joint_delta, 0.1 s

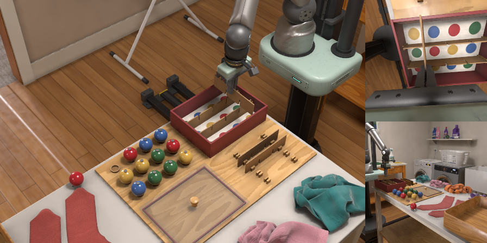R joints 24 18 38 129 -22 40 -60, 413 51 121, 0 -5 -100, 100 0 0, 2. Torso joints 503. Base. Camera 1362 921 1275, -45 -53 -72, -76 65 -1

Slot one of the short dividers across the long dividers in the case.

R511510502505506482488498
